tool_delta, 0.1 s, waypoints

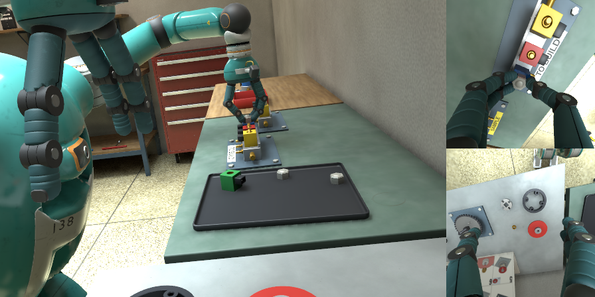R -112 79 312, 0 100 0, 18 0 98, 126, tips 0 -75 146, 12 74 147, -12 74 147. L 31 232 991, 1 100 0, -95 1 -32, 13, tips 0 16 145, 12 -13 145, -12 -16 146. Base. Camera 317, -4 30 95, 99 13 0

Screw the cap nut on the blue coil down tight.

R500500500 L498499498500500534488t500479490i500513494m500518492 B500500500
